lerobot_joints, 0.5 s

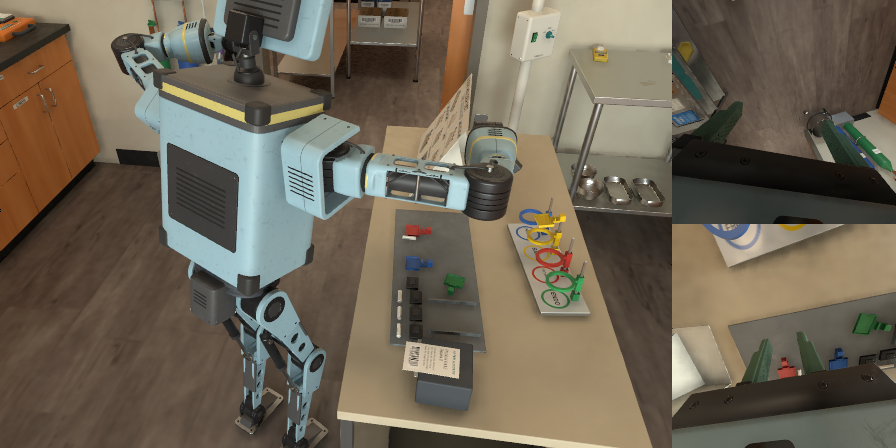R joints 104 76 -98 106 88 -85 -93, 406 -446 132, -1 -1 -100, -84 -55 1, 36. L joints 138 79 -113 130 91 -101 52, 336 401 245, 8 22 -97, -6 97 21, 110. Torso joints 499. Base. Camera -784 -903 992, 62 50 -60, 62 -79 -1
{"right_j1.pos": 104.4, "right_j2.pos": 76.4, "right_j3.pos": -98.1, "right_j4.pos": 106.2, "right_j5.pos": 88.4, "right_j6.pos": -85.0, "right_j7.pos": -93.5, "right_grip.pos": 33, "left_j1.pos": 137.7, "left_j2.pos": 78.6, "left_j3.pos": -113.3, "left_j4.pos": 130.0, "left_j5.pos": 90.8, "left_j6.pos": -101.4, "left_j7.pos": 51.6, "left_grip.pos": 100, "t1.pos": 499.1, "forward.pos": 0.0, "left.pos": 0.0, "turn_left.pos": 0.0}

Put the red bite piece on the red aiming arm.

{"right_j1.pos": 97.2, "right_j2.pos": 70.4, "right_j3.pos": -101.1, "right_j4.pos": 119.2, "right_j5.pos": 80.9, "right_j6.pos": -77.8, "right_j7.pos": -72.5, "right_grip.pos": 35, "left_j1.pos": 137.7, "left_j2.pos": 78.6, "left_j3.pos": -113.3, "left_j4.pos": 130.0, "left_j5.pos": 90.8, "left_j6.pos": -101.4, "left_j7.pos": 51.7, "left_grip.pos": 100, "t1.pos": 499.2, "forward.pos": 0.2, "left.pos": 0.2, "turn_left.pos": 0.0}
